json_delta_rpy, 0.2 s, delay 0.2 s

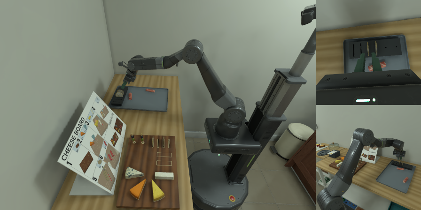R 770 -239 121, 51 -3 -86, -6 -100 0, 17. Base. Camera 516 774 782, 0 -78 -63, -100 -2 2

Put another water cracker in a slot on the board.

{"arm": {"position": {"x": 0.1, "y": 0.4, "z": 0.0}, "rotation": {"roll": 0.1, "pitch": 0.1, "yaw": 0.0}}}
